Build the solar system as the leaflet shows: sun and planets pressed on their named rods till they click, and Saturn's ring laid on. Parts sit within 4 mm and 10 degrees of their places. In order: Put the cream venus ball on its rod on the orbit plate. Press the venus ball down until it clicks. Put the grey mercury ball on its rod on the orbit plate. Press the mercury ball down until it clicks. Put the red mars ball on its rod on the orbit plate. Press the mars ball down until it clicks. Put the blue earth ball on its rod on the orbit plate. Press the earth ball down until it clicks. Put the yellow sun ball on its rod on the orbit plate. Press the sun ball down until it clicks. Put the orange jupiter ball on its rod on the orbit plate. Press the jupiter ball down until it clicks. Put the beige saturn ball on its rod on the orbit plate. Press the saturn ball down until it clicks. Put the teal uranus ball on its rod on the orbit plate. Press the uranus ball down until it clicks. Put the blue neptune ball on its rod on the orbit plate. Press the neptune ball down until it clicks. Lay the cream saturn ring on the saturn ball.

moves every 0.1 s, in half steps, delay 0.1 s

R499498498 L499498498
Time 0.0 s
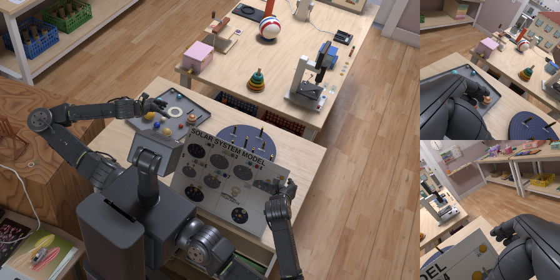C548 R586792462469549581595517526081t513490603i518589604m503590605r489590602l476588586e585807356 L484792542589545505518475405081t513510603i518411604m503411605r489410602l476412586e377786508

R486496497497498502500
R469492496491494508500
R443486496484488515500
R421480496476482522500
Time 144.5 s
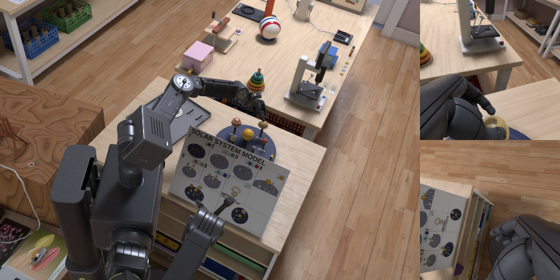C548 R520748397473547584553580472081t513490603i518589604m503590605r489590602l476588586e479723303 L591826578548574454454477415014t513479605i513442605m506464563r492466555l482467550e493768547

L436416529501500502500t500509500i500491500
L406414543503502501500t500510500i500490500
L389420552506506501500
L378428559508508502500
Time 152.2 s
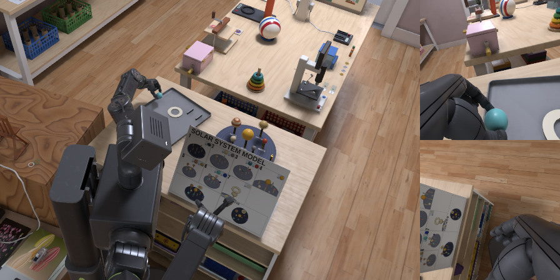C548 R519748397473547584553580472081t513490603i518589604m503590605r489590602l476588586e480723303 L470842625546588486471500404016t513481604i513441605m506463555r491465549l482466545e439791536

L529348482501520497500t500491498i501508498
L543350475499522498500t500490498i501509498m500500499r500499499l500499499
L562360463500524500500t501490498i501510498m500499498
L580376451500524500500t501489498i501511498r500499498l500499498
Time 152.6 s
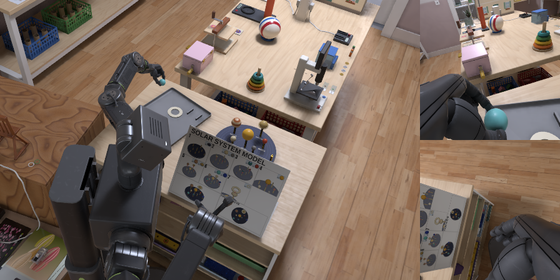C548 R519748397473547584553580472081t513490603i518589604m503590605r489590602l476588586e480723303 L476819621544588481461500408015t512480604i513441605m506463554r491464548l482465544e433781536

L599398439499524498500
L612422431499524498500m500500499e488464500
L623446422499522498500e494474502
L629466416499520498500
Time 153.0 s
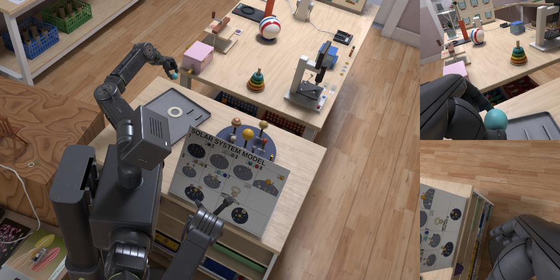C548 R519748397473547584553580472081t513490603i518589604m503590605r489590602l476588586e480723303 L492805611541588476450500414016t512480605i512441606m506462553r491464547l481465543e430775536

L628482407499520498500
L624496400499518498500
L618508394499522498500
L612518389499528498500
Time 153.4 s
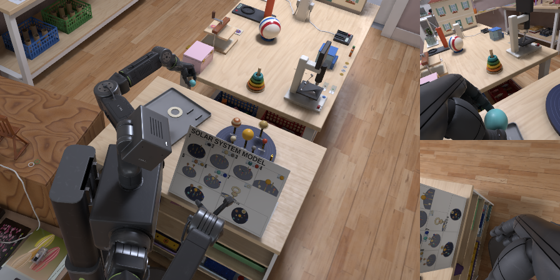C548 R520748397473547584553580472081t513490603i518589604m503590605r489590602l476588586e480723303 L512803596538588472441499419015t512480605i512441606m506462553r491464547l481465543e430773536

L604528384499534498500
L596538379499538498500
L588548378499540498500
L580556376499544498500
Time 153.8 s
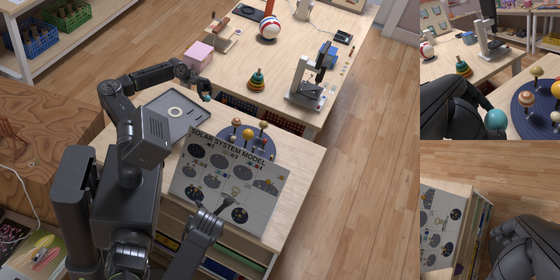C548 R520748397473547584553580472081t513490603i518589604m503590605r489590602l476588586e480723303 L530810575531588464425499434015t512480605i512441606m506462553r491464547l481465543e433773538

L575566376499546498500e533526515
L571574381499548498500e540526517
L565584390501540497500
L556596402501528497500
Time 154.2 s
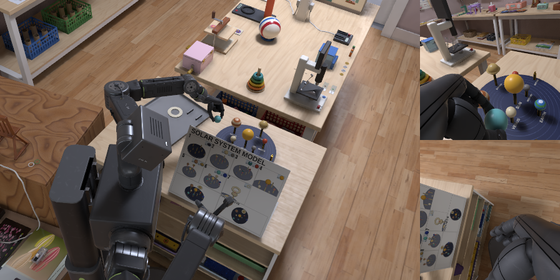C548 R520748397473547584553580472081t513490603i518589604m503590605r489590602l476588586e480723303 L539821558523588457412499452015t512480605i512441606m506462553r491464547l481465543e439776540

L543600423
L529598446499508498500
L517584468e533516510
L508568486
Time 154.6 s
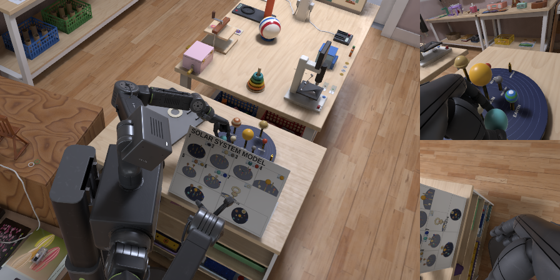C548 R520748397473547584553580472081t513490603i518589604m503590605r489590602l476588586e480723303 L545837547520587455409500459015t512480605i512441606m506462553r491464547l481465543e445778543

L501546494502502499500
L499526498
Lt501491498i501509497
Lt501495499i501506498m500500501
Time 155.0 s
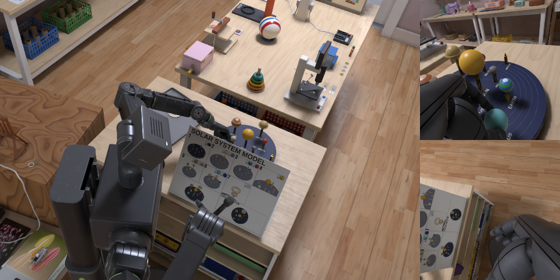C548 R520748397473547584553580472081t513490603i518589604m503590605r489590602l476588586e480723303 L546843547520587456409500460016t512480605i512441605m506462553r491464547l481465543e447780543

Lt501496499i501505499m500501502r500501502l501501502
Lm500501503
Lt500495499i501505499r500501502l501501502
L497502499m500500502
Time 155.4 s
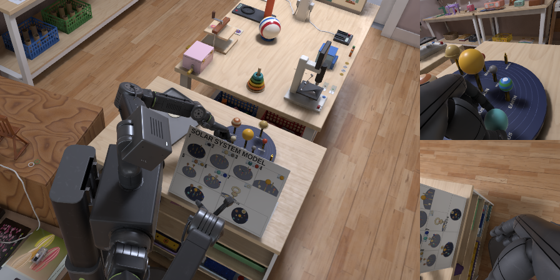C548 R520748397473547584553580472081t513490603i518589604m503590605r489590602l476588586e480723303 L546843547520587456409500460016t513481605i513441605m506463555r491465549l482466545e447780543

L497506499
L497510499
L497512499
L497510499
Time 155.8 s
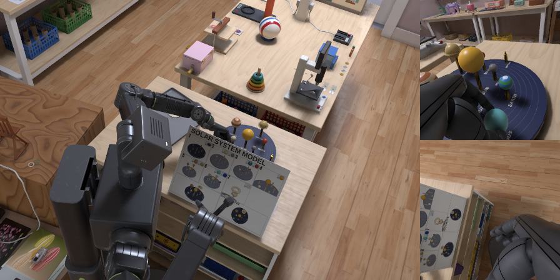C548 R520748397473547584553580472081t513490603i518589604m503590605r489590602l476588586e480723303 L545845547520587456409500460016t513481605i513441605m506463557r491465549l482466545e447780543

L497508499
hold
hold
L499500498
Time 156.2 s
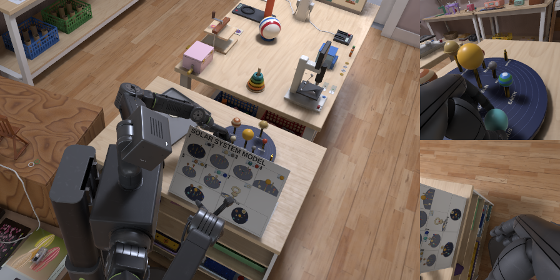C548 R520748397473547584553580472081t513490603i518589604m503590605r489590602l476588586e480723303 L545846547520587456409500460016t513481605i513441605m506463557r491465549l482466545e447780543

hold
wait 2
Lt500496499i500503499r500500501l500500501
Lt500499500i500501500r500500501l500500501
Lt500501500i500499500r500500499l500500499
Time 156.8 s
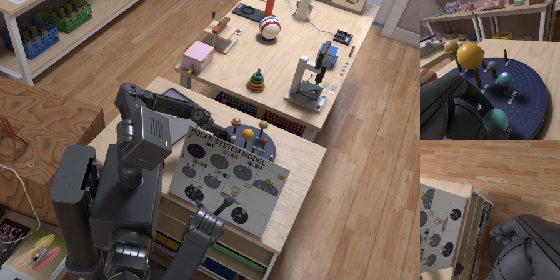C548 R520748397473547584553580472081t513490603i518589604m503590605r489590602l476588586e480723303 L545846547520587456409500460017t513481604i513441605m506463557r492465550l482466546e448780543

Lt500501500i500499500r500500499l500500499
Lt500502500i500498500
Lt500503500i500498500
Lt500504500i500498500m500500501r500500502l500500501
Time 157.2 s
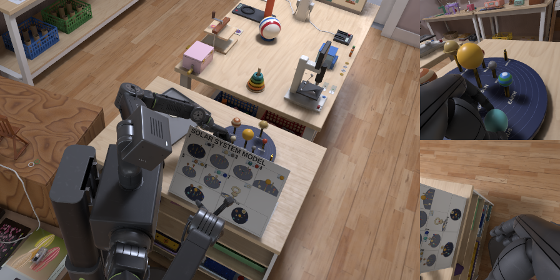C548 R520748397473547584553580472081t513490603i518589604m503590605r489590602l476588586e480723303 L545846547520587456409500460021t512484605i513438605m506463557r492465549l482466545e448780543

Lt500502500i500498500m500500503r500500503l501501502
L499496498m500500504r500500503l501502503
L499488498m500500504r500500503
L499476498t500496500i500502500m499500503r500501504l500500503
L496466498t500494500i500505500r500501503
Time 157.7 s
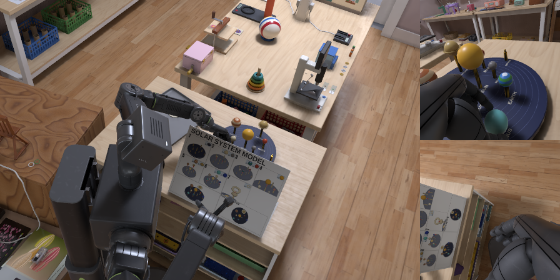C548 R520748397473547584553580472081t513490603i518589604m503590605r489590602l476588586e480723303 L545845547520587456409500460023t512485605i513437605m506463561r492465553l482468548e447780543

L496462498m500500501
L496470498t500495500i500504500
L496480498t500496500i500504500
Lt500496500i500504500
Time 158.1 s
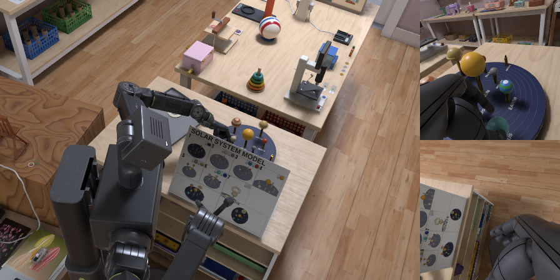C548 R520748397473547584553580472081t513490603i518589604m503590605r489590602l476588586e480723303 L545840547520588456409500460013t512478605i513442605m505463562r492466556l482467550e446778543

L499494498t500496500i500504500
Lt500496500i500504500
L499498498t500495500i500504500
L499500498t500495500i500505500
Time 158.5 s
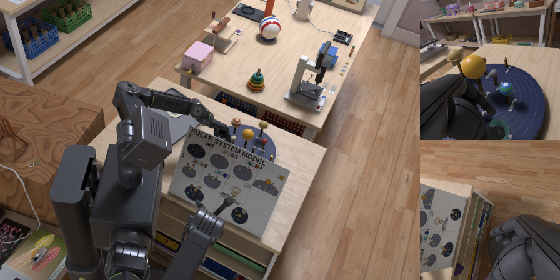C548 R520748397473547584553580472081t513490603i518589604m503590605r489590602l476588586e480723303 L545839547520587456409500460006t513474605i513447605m505463562r492466556l482467550e445778543

L499502498t500495500i500505500
L499504498t500495500i501505500
L497506499t500495500i501505500
L497510499t500495500i501505500
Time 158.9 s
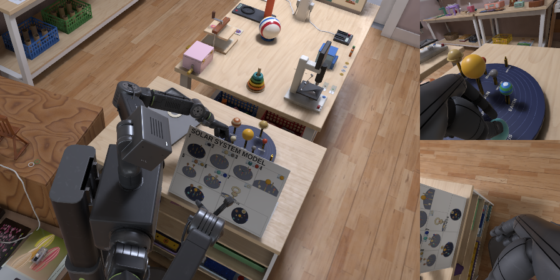C548 R520748397473547584553580472081t513490603i518589604m503590605r489590602l476588586e480723303 L545840547520587456409500460000t513468605i514452605m505463562r492466556l482467550e446778543

L497518499t500496500i501505500
L499522498t501492497i501508497r500500499
L499524498t501485494i502515494m500500497r500500498l500499498
Lt500490497i501509497r500500497
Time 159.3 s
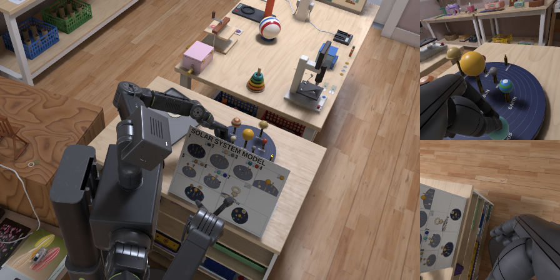C548 R519748396473547584553580472081t513490603i518589604m503590605r489590602l476588586e480723303 L545841547520587456409501460000t513466605i514456606m505463562r492466555l482467550e446779543

hold
L499510498499500503500
L499498498i501507497
L499490498t500494497i500504498
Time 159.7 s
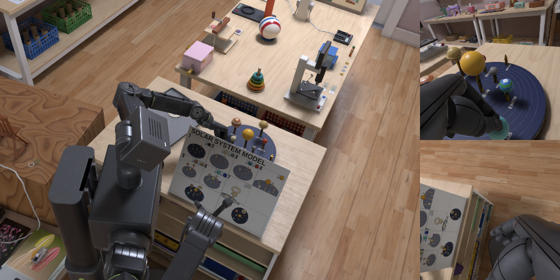C548 R519748396473547584553580472081t513490603i518589604m503590605r489590602l476588586e480723303 L545842547520587456409501459000t513466605i514456606m505463559r492466553l482466548e446779543

L499482498t499502499i499497500m500500502r500500502l500500501
L499482498t500508499i498488501m500500503
Li498487501l500500501
Li499490500r500500501l500500501
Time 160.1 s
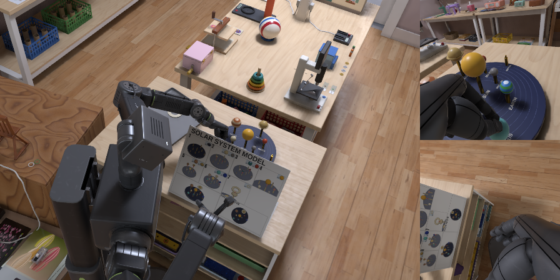C548 R520748397473547584553580472081t513490603i518589604m503590605r489590602l476588586e480723303 L545840547520587456409500459000t513470604i513453606m505463562r492466554l482466549e446778543

Lt500503500i500497498r500500501
hold
Ll501501501
L495488503t500505500i500495500e492506495
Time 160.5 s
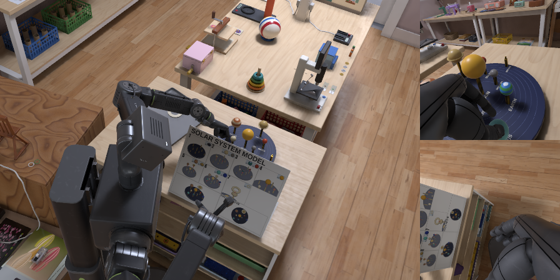C548 R520748397473547584553580472081t513490603i518589604m503590605r489590602l476588586e480723303 L545840547520587456409500460006t513474604i513447605m506463562r492466555l482466549e446778543

L488470510t500511500i500489500e483506492
L471466533500498500500t500505500i500495500
L450478563500494500500t500508500i500493500
L429500590500488500500t500507500i500493500
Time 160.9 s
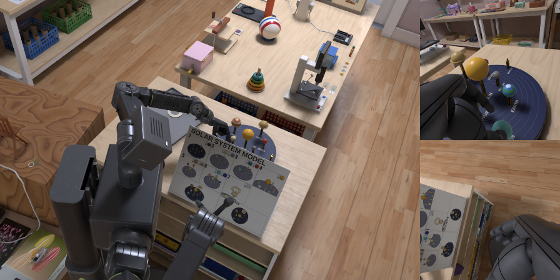C548 R520748397473547584553580472081t513490603i518589604m503590605r489590602l476588586e480723303 L543836550520587456409500459018t513481604i513440605m506463562r492466556l482467550e442779541

L417522605500482500500
L408536609500478500500
L402542607500478500500
L393540599500478500500
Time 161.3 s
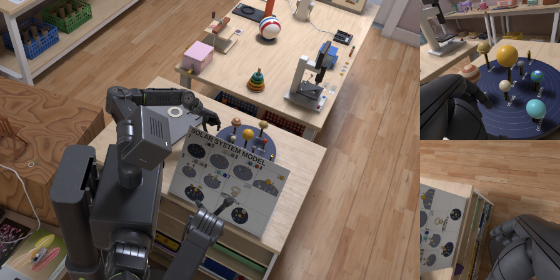C548 R520748397473547584553580472081t513490603i518589604m503590605r489590602l476588586e480723303 L528840569525587458414500449028t513488604i513433605m505463562r492466556l482467550e436784537

L384536590503480501500
L373528576503484501500
L363520561501488502500
L358510545500492500500
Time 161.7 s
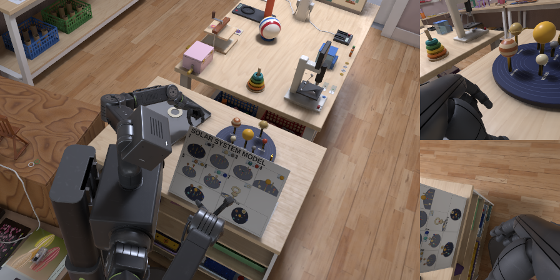C548 R520748397473547584553580472081t513490603i518589604m503590605r489590602l476588586e480723303 L512845581528587461419500442028t513488604i513433605m505463562r492466556l482467550e431788532

L353502530500494500500
L353498518501494502500
L356498509501494502500
L370502505
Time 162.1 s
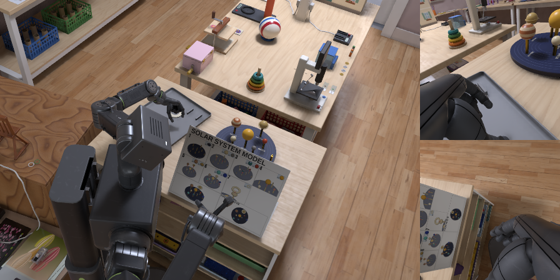C548 R519748397473547584553580472081t513490603i518589604m503590605r489590602l476588586e480723303 L488845587530587462421500439028t513488604i513433605m505463562r492466556l482467550e423790526

L390512502e475496476
L418522498500498500500e484494486
L450530496
L475528494
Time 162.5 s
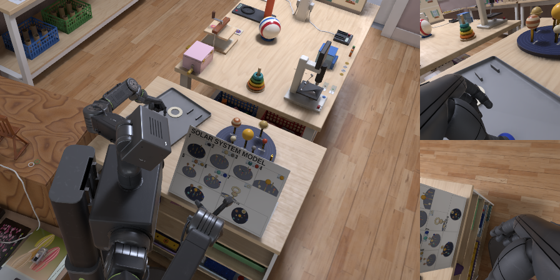C548 R519748397473547584553580472081t513490603i518589604m503590605r489590602l476588586e480723303 L471848587531587462422500437028t513488604i513433605m505463562r492466556l482467550e420789522

L491518496
hold
hold
hold
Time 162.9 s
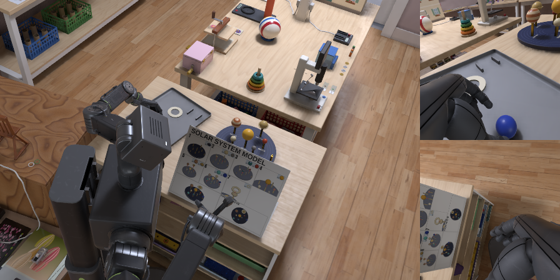C548 R519748397473547584553580472081t513490603i518589604m503590605r489590602l476588586e480723303 L469851587531587462422500437028t513488604i513433605m505463562r492466556l482467550e420790522

hold
L504510495e501498502
L507522488e500502500
L510528486e500502500
L509526487e500504500
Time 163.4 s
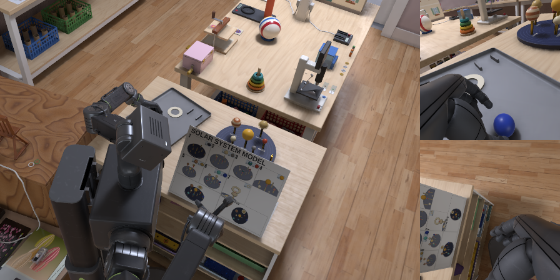C548 R519748397473547584553580472081t513490603i518589604m503590605r489590602l476588586e480723303 L470853586531587462422500437028t513488604i513433605m505463562r492466556l482467550e420791522

L507518488e500502500
L505512492
hold
hold
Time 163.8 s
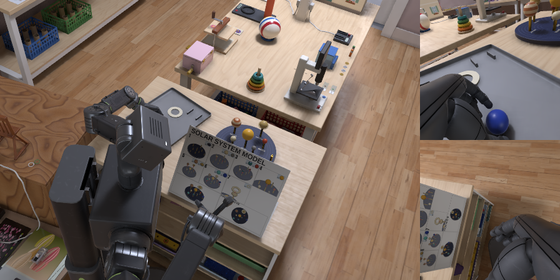C548 R519748397473547584553580472081t513490603i518589604m503590605r489590602l476588586e480723303 L471856584531587462422500437028t513488604i513433605m505463562r492466556l482467550e421791522

hold
Lt500496500i500502500
Lt500494500i500505500
hold
Lt500496500i500505500
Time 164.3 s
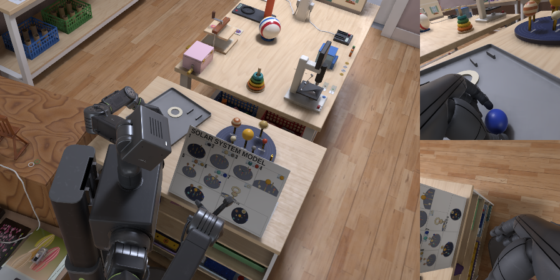C548 R519748397473547584553580472081t513490603i518589604m503590605r489590602l476588586e480723303 L471856584531587462422500437021t513484604i513437605m505463562r492466556l482467550e421791522

Lt500496500i500504500
Lt500496500i500504500
Lt500496500i500504500
Lt500500499i499500500
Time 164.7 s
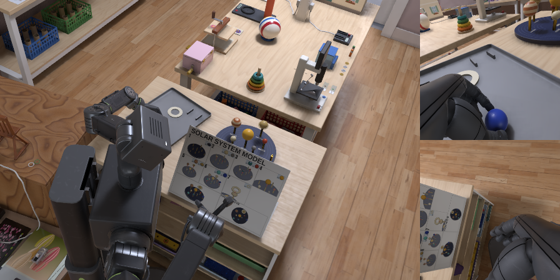C548 R519748397473547584553580472081t513490603i518589604m503590605r489590602l476588586e480723303 L471856584531587462422500437016t513480605i513440605m506463562r492466556l482467550e421791522

Lt500496499i500504499m500500499r500500499l500500499
Lt501491498i501509498m500500497r500500497l500500498
Lt501490498i502510498
Lt500490498i501510498m500500497l501500498
